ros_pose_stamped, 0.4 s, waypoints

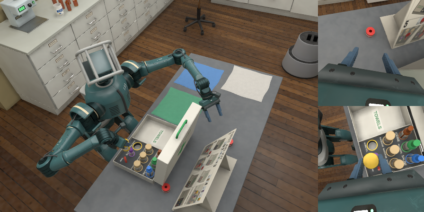R 300 -191 159, 0 50 -87, 100 0 0, 42. L 623 240 126, 56 -25 -79, -41 -91 0, 70. Base. Camera 991 -715 1343, -42 52 -74, 82 56 -8
right_pose: {position: {x: 0.3002, y: -0.1913, z: 0.1590}, orientation: {x: -0.682, y: -0.685, z: -0.181, w: 0.183}}
right_gripper: {position: 0.0416}
left_pose: {position: {x: 0.6230, y: 0.2399, z: 0.1257}, orientation: {x: 0.925, y: -0.200, z: 0.315, w: 0.067}}
left_gripper: {position: 0.0704}
base: {forward: 0.0000, left: 0.0000, turn_left: 0.000}

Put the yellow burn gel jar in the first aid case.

right_pose: {position: {x: 0.3049, y: -0.1201, z: 0.1440}, orientation: {x: -0.682, y: -0.683, z: -0.183, w: 0.188}}
right_gripper: {position: 0.0317}
left_pose: {position: {x: 0.6869, y: 0.2204, z: 0.1023}, orientation: {x: 0.915, y: -0.211, z: 0.334, w: 0.077}}
base: {forward: -0.0001, left: 0.0002, turn_left: 0.000}
